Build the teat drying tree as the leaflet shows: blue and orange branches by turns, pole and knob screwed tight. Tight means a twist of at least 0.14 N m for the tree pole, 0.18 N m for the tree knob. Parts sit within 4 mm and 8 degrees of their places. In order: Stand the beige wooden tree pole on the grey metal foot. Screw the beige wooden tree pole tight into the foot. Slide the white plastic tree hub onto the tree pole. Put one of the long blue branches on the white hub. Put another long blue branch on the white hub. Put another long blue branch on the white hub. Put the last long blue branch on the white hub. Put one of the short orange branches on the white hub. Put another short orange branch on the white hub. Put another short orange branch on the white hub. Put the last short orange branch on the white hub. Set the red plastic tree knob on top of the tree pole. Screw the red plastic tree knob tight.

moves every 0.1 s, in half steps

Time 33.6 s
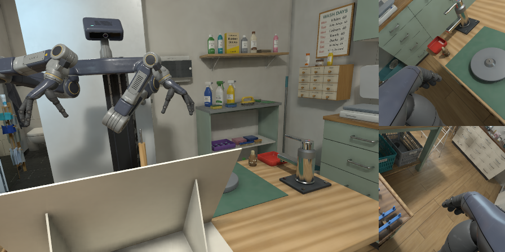C514 R372532438511599499424508436096t515488623i521606624m504606625r487607622l472604602e312486471 L484539478490599488401489493096t515512623i521394624m504394625r487393622l472396602e417545484

R500498503 L500500503
R500494503 L500494503
R500484503e501486499 L500484503e500486500
R500470503e501470499 L500470503e500472503
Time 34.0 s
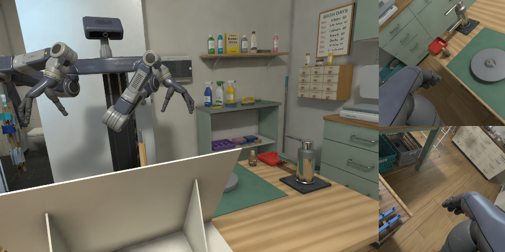C514 R372530438511599499424508436096t515488623i521606624m504606625r487607622l472604602e312485471 L484536478490599488401489493096t515512623i521394624m504394625r487393622l472396602e417544484

R500456503e501458499 L500458503e499460501
R500448503e501456501 L500448503e501450496
R500448503e503456500 L500448503e503452494
R501456501e501460499 L500456503e501458499
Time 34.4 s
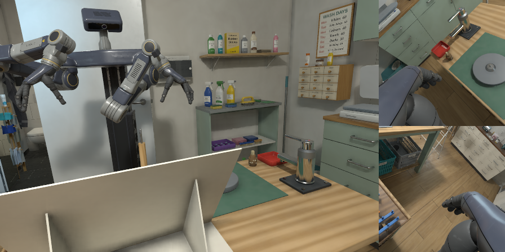C514 R372519438511599499424508436096t515488623i521606624m504606625r487607622l472604602e312475471 L484526478490599488401489493096t515512623i521394624m504394625r487393622l472396602e417534483

R501460501e501462499 L501460501e499462501
R500458503e500460500 L501458501e500460500
R500460503e500460500 L500460503e499460501
R500460503e500462500 L500460503e499462501
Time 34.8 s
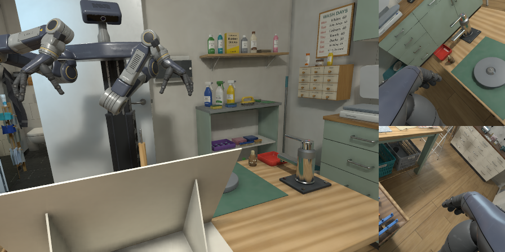C514 R372510438511599499424508436096t515488623i521606624m504606625r487607622l472604602e312466471 L484517478489599488401489493096t515512623i521394624m504394625r487393622l472396602e417524483

R500460503e501462499 L500460503e500462500
R500462503e501464499 L500462503e501464501
R500466503e500464497 L500466503e499468504
R500476503e500470497 L500476503e497476508
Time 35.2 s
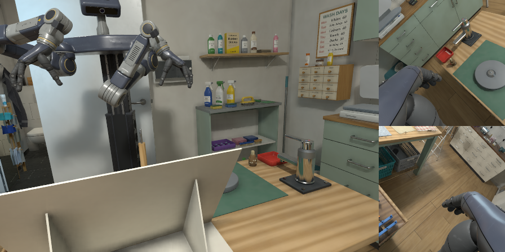C514 R372502438511599499424508436096t515488623i521606624m504606625r487607622l472604602e312458471 L484509478490599488401489494096t515512623i521394624m504394625r487393622l472396602e417516483

R500488503 L500488503
hold
hold
hold
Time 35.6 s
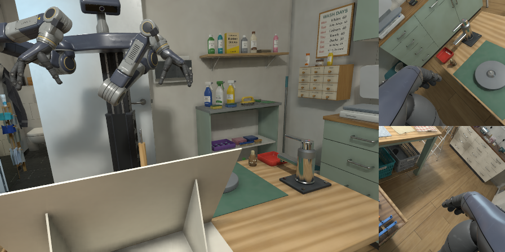C514 R372502438511599499424508436096t515488623i521606624m504606625r487607622l472604602e312456471 L484509478490599488401489493096t515512623i521394624m504394625r487393622l472396602e417515484

hold
hold
B504506505
B510517515
B517529525
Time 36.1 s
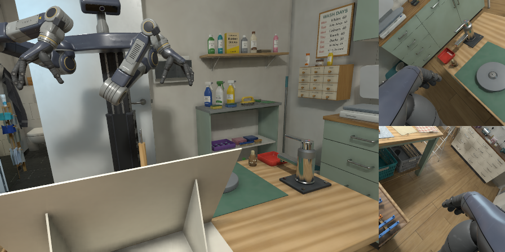C514 R376501437512599499425508434096t515488623i521606624m504606625r487607622l472604602e317456468 L487508479491599488401489492096t515512623i521394624m504394625r487393622l472396602e422515483

B523539533
B528547540
B530552544
B529553544
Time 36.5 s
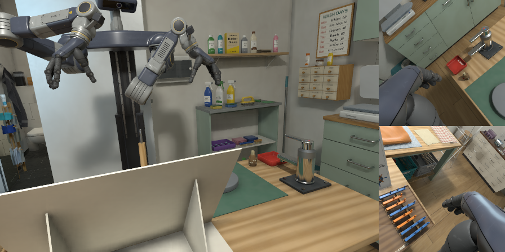C514 R414502425511599501433508426096t515488623i521606624m504606625r487607622l472604602e349456450 L519509480491599487403489480096t515512623i521394624m504394625r487393622l472396602e451515477

B528550542
B525544538
B520536531
B515526522
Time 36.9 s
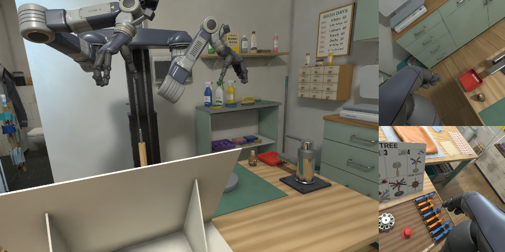C514 R450502421510599502442507419096t515488623i521606624m504606625r487607622l472604602e382456437 L549509488492599486406488469096t515512623i521394624m504394625r487393622l472396602e481515476

B509514512
hold
hold
hold
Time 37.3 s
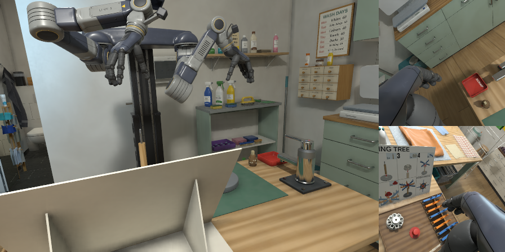C514 R455502420510599502444508418096t515488623i521606624m504606625r487607622l472604602e388456435 L553508489493599486406489467096t515512623i521394624m504394625r487393622l472396602e486515476

hold
hold
hold
hold
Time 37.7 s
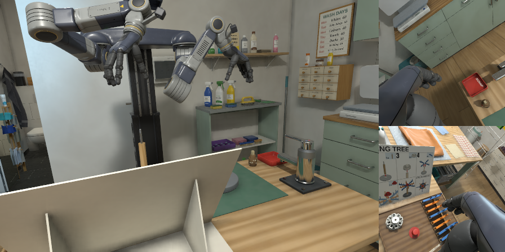C514 R456502420511599502444508417096t515488623i521606624m504606625r487607622l472604602e388456435 L553509489493599486406489467096t515512623i521394624m504394625r487393622l472396602e486515476

hold
hold
hold
hold
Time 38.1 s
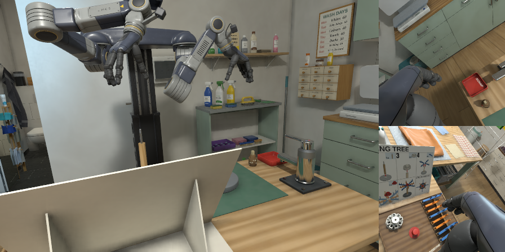C514 R455502420511599502444508418096t515488623i521606624m504606625r487607622l472604602e388456435 L552508489493599486406489467096t515512623i521394624m504394625r487393622l472396602e486515476

Li501500500r500508501l500501501
Li502500500m501500500r500538496l502520507
Lm502500500r502563471l505552498
Li502500500r502554450l507562471
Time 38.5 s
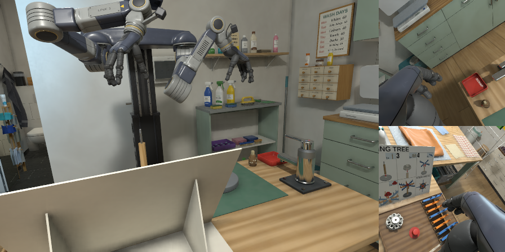C514 R455502420511599502444508418096t515488623i521606624m504606625r487607622l472604602e388456435 L553509489493599486406489467096t515512623i523395624m505394625r487434616l474420609e486515476

Lr502526452l505541452
Lr501505473l502514462
Ll500500482
hold
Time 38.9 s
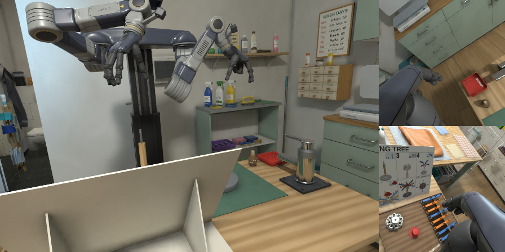C514 R455502420511599502444508418096t515488623i521606624m504606625r487607622l472604602e388456435 L553508489493599486406489467096t515512623i524395624m506394625r490460568l478462562e486515476

Lr500500498
Ri501500500r500492501l500499501
Ri502500500m501500500r500462496l502480507 Lr500499499
Ri502500500m502500500r502437471l505448498
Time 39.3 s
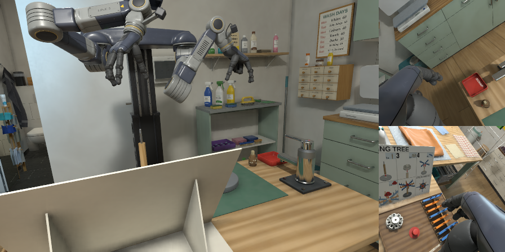C514 R455502420511599502444508418096t515488623i522605624m504606625r487581621l473592608e388456435 L553508489493599486406489467096t515512623i524395624m506394625r490460566l478462560e486515476

Rm502500500r502447450l507438471
Rr502474451l505459452
Rr501495473l502486462
Rl500500482
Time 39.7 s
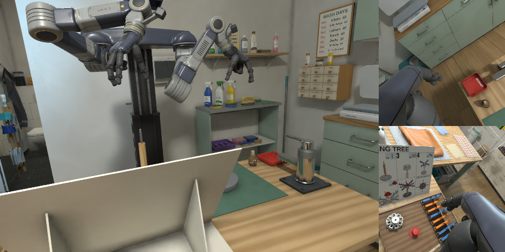C514 R455502420511599502444508418096t515488623i523606624m506606625r490540568l478538563e388456435 L553508489493599486406489467096t515512623i524395624m506394625r490460566l478462560e486515476

hold
R497502500500498500500t500508501i501489501m500492500r500501498
R493508498499494501500t500512501i501485501m500488500r500501499e490494504
R485518493497488503500t500512501i500487500m500488500e477494505
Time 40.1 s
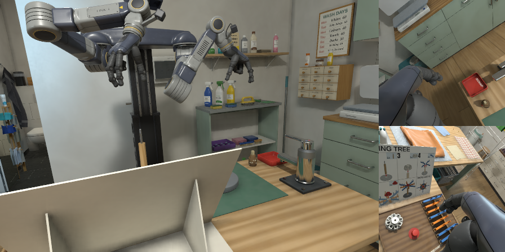C514 R454503419510600502447507416083t515497624i524593625m506597625r490540566l478538560e387456435 L553509489493599486406489467096t515512623i524395624m506394625r490460566l478462560e486515476

R476528487493480504500t500512500i500489500m500488500e465504504
R469536483493474504500t500513500i500488500m500488500e453526501
R465542478493468507500t500513500i500488500m500488500e446534502
R464544477490466507500t500510500i500495500m500489500
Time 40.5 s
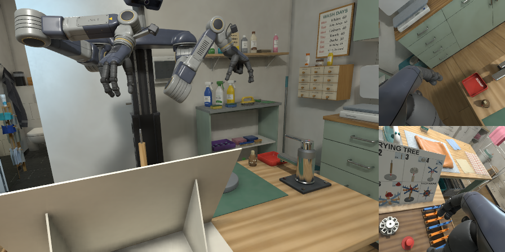C514 R447512414505600498466500406054t515512624i524579625m506582625r490540566l478538560e378460436 L553508489493599486406489467096t515512623i524395624m506394625r490460566l478462560e486515476

R465542478490468507500t500504500i500497500m500495500
R466542480491468506500t500503500m500497500
R466542480491468506500i500497500m500498500r500500499l501501499
R466542480490468507500t500509499i499494499m500494499r500500497l501501498
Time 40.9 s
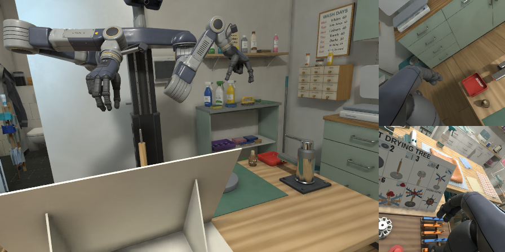C514 R440521409502600492490492401046t515516624i524577625m506577625r490540566l479539560e365465440 L553508489493599486406489467096t515512623i524395624m506394625r490460566l478462560e486515476

R466540480490466507500t500502500i500498500m500498500r500500499l500500499e444512529
R466540480491466506500t500499500i500502500m500501500r500500501
R466538480490468507500l500500501
R468540481490468507500
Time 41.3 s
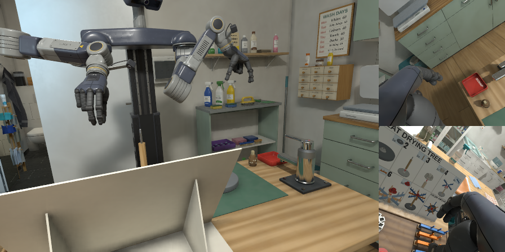C514 R432530403499599485516486402045t515517624i524577625m506577625r490540566l478539559e353468447 L552508489493599486406489467096t515512623i524395624m506394625r490460566l478462560e486515476

R466540480491468506500
R466540480491468506500
R466540480490466507500e460510536
R466540480490466507500e470506532
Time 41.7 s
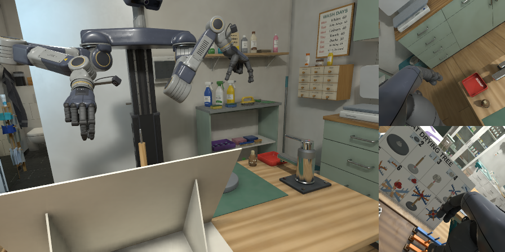C514 R425540398498598478541481411046t515517624i524577625m506577625r490540566l479539559e343472455 L552508489493599486406489467096t515512623i524395624m506394625r490460566l478462560e486515476

R466540480491468506500e471508531
R466542480491468506500e476504527
R465542478491468506500
R465542478491468506500
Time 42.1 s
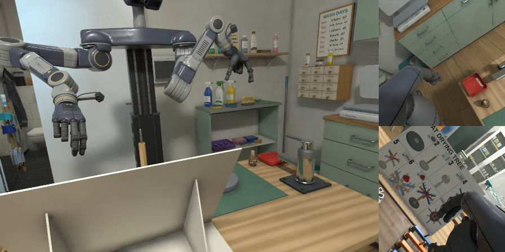C514 R417549393500596472562478425046t515517624i524577625m506577625r490540566l479539560e338473460 L552508489493599486406489467096t515512623i524395624m506394625r490460566l478462560e486515476

R465542478490466507500
R465542478491468506500
R469538480493472504500
R476530484493478504500
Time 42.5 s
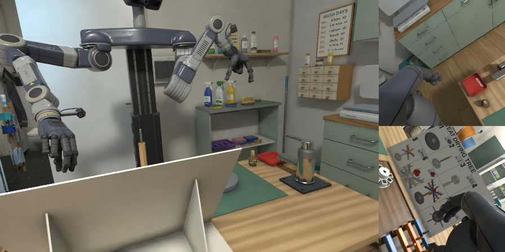C514 R410558387502594466578477442046t515517624i524577625m506577625r490540566l479539560e338471460 L552508489493599486406489467096t515512623i524395624m506394625r490460566l478462560e486515476

R483520491494484503500
R492510497499492501500
hold
R500498503499500501500
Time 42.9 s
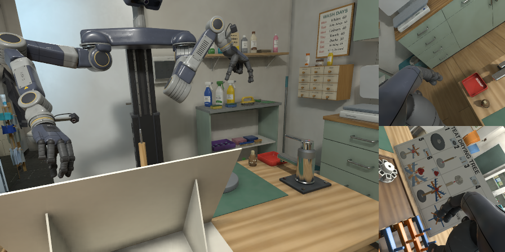C514 R408561386503594465582477447046t515517624i524577625m506577625r490540566l479539560e340470459 L552508489493599486406489467096t515512623i524395624m506394625r490460566l478462560e486515476

hold
R500498503500500500500
hold
hold
L501500501
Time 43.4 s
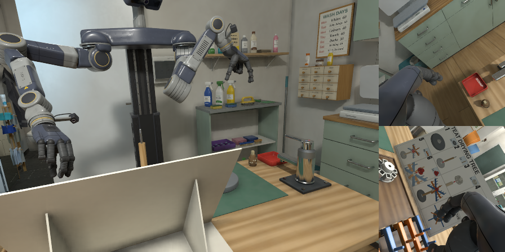C514 R408561386503594465582477447046t515517624i524577625m506577625r490540566l479539560e339471459 L552508489493599486406489467096t515512623i524395624m506394625r490460566l478462560e486515476

L502496493499504499500
L500488477497510494500
L498480460494516489500e491504503
L491470442490524484500e489508506
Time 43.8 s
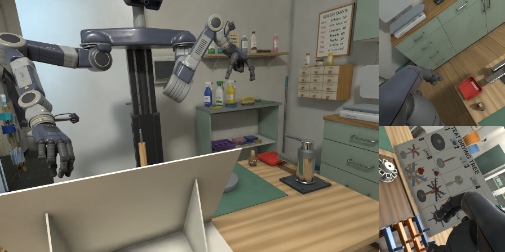C514 R408560386503594465582477447046t515517624i524577625m506577625r490540566l479539560e339471459 L552506483497599484404492474096t515512623i524395624m506394625r490460566l478462560e485515476

L483462422489532480500e484508507
L469454405488538479500e477506508
L448448389483544477500e474508511
L422442377482552476500e473508512
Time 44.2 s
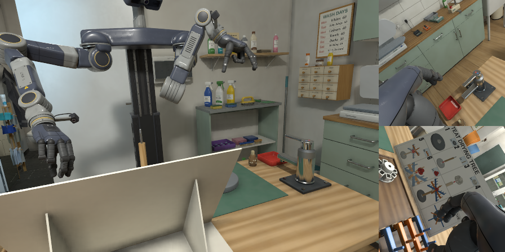C514 R408560386503594465582477447046t515517624i524577625m506577625r490540566l479539559e339470459 L545496462507596475400507502096t515512623i524395624m506394625r490460566l478462560e480516478

L391438371481560474500e472510514
L356438370478566477500e467510515
L318442379479572479500e466510517
L282450397480578480500e467510518
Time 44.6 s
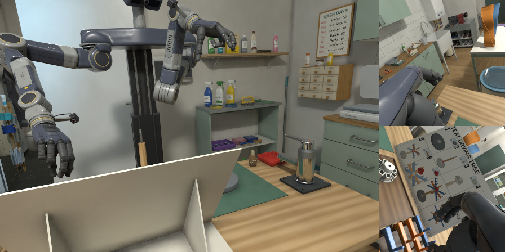C514 R408561386503594465582478447046t515517624i524577625m506577625r490540566l479539560e339470459 L514483433507590458415528545096t515512623i524395624m506394625r490460566l478461560e473518481

L263460424480580483500e473510518
L270468453482574487500e487506510
L304472476483564488500e510500496
L353476487483552491500e537496483
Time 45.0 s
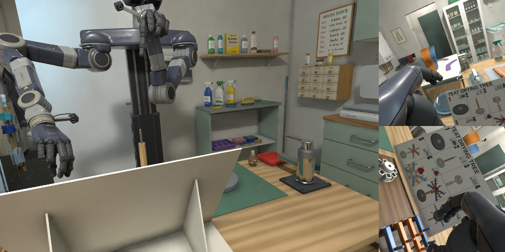C514 R407561386503594465582477447046t515517624i524577625m506577625r490540566l479539560e339470459 L465476419492585447454544577096t515512623i524395624m506394625r490460566l478461560e471519483

L394486489486544494500e558490474
L417500492492538494500e571488470
L425516498497534494500e574482473
L426528508504530496500e572474474
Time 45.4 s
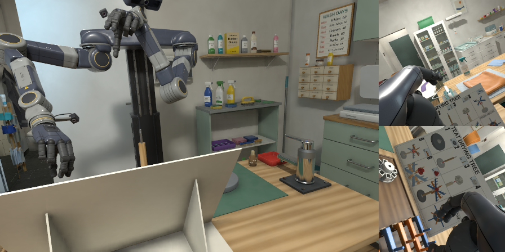C514 R408560386503594465582478447046t515517624i524577625m506577625r490540566l479539560e339470459 L444476417482582446480551584096t515512623i524395624m506394625r490460566l478461560e484516477

L426532522511526500500e565460473
L432536533516522502500e558446471
L443540539521516502500e554436472
L461548541524506499500e547430477
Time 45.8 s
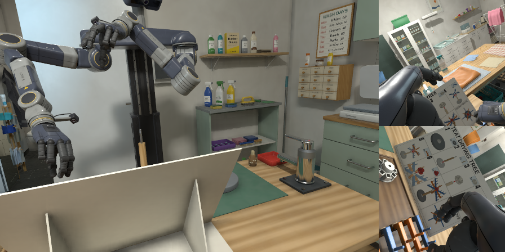C514 R407561386503594465582477447046t515517624i524577625m506577625r490540566l479539560e339471459 L428485423474588459495541591096t515512623i524395624m506394625r490460566l478461560e497505471

R503498503 L484558535527498496500e544428482
L504566530530492493500e544432488
L522568523530484490500e540434492
L537566517527478490500e538436496
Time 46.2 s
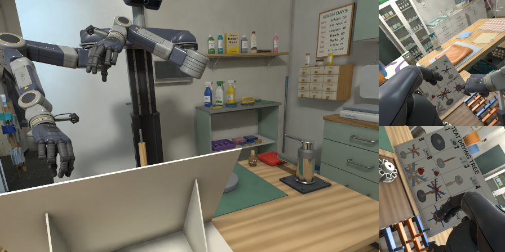C514 R408561386503594465582477447046t515517624i524577625m506577625r490540566l479539560e339471459 L427499430481595477490522597096t515512623i524395624m506394625r490460566l478461560e506490468

L549564513526474489500e540438500
L556556512523472489500e533444502
L559550509520472489500e524450505
L559542509517472489500e520456506
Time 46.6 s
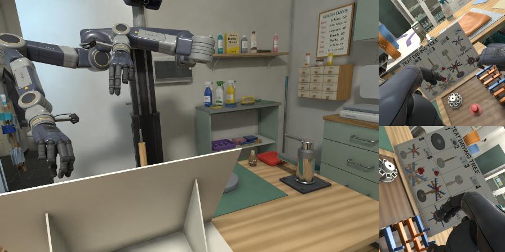C514 R408561386503594465582477447046t515517624i524577625m506577625r490540566l479539560e339471459 L439513432492599491471506595096t515512623i524395624m506394625r490460566l478461560e513478468

L556532509513474490500e521460507
L549526508510476493500e515468507
L542518506509480494500e511474506
L534514506506484494500e507482504
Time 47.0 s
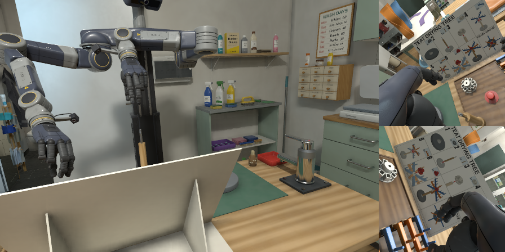C514 R408560386503594465582477447046t515517624i524577625m506577625r490540566l479539560e339470459 L450519434498600498454501589096t515512623i524395624m506394625r490460566l478461560e516471470

L524508505504490496500e506490503
L511504503e501494501
L503500503
hold
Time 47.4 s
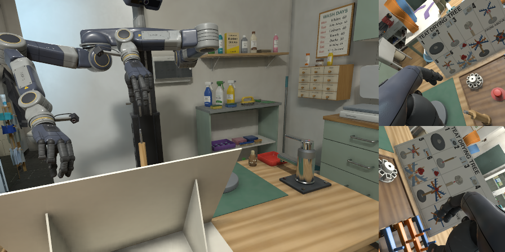C514 R408561386503594465582477447046t515517624i524577625m506577625r490540566l479539560e339471459 L453521434500600500450500587096t515512623i524395624m506394625r490460566l478461560e517469470

hold
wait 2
L503498506
L504498507
hold
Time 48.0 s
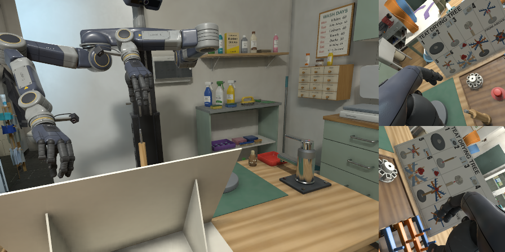C514 R408561386503594465582477447046t515517624i524577625m506577625r490540566l479539560e339471459 L454520434500600500450500587096t515512623i524395624m506394625r490460566l478461560e517469470

hold
hold
L500508503t500493501i500511501m500508500
L500520503t500488501i500515501m500512500
L501540504500498500500t500488501i500513500m500512500
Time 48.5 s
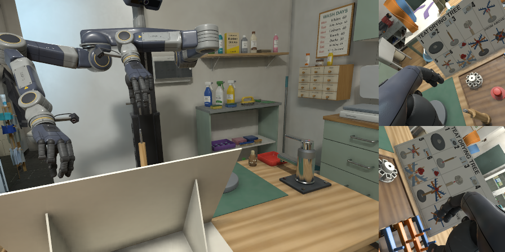C514 R408561386503594465582477447046t515517624i524577625m506577625r490540566l479539559e339471459 L454523434500600500450500587088t515506624i524405626m506401625r490460566l478461560e517470470

L503558503t500487500i500511500m500512500
L501568501t500488500i500512500m500512500e500532497
L501564501t500487500i500512500m500512500e494528497
L501546504t500488500i500510500m500512500
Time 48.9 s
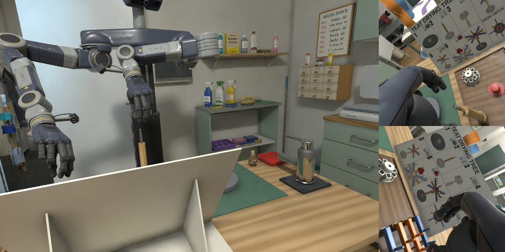C514 R408561386503594465582478447046t515517624i524577625m506577625r490540566l479539560e339470459 L454536434500600500449500586057t515490624i524420625m506416625r490460566l478461560e517477469

L501528504t500491500i500505500m500505500
Lt500497500i500503500m500505500
L501502504t500498500m500504500
Lt500498500i500503500m500503500l501499499
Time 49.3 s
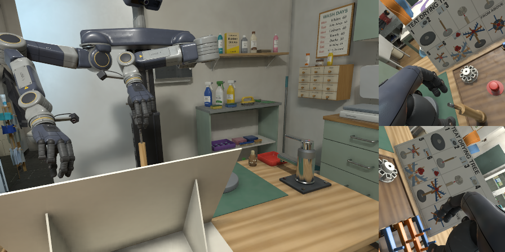C514 R408561386503594465582477447046t515517624i524577625m506577625r490540566l479539560e339471459 L454540434500600500449500586043t515483624i524425625m506424625r490460566l478461560e517479469

Lt501489498i499506499m500505498r500500498l501499498
L501500501t500498500i500501500m500502500r500501500l500500499
L503508500t500501500i500498500m501500500r500500501
L501522499r500500501l500500501
